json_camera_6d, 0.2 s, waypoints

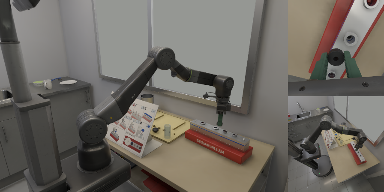R 417 145 1095, 2 95 32, 36 -31 88, 30. Base. Camera 665, -2 -95 -32
{"arm": {"position": [0.417, 0.145, 1.095], "rotation": [-0.933, -0.092, 0.348, 0.359, -0.306, 0.882], "gripper": 0.030}, "base": [0.000, 0.000, 0.000]}

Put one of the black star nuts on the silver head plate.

{"arm": {"position": [0.460, 0.155, 1.060], "rotation": [-0.948, -0.081, 0.308, 0.318, -0.309, 0.896], "gripper": 0.000}, "base": [0.000, 0.000, 0.000]}
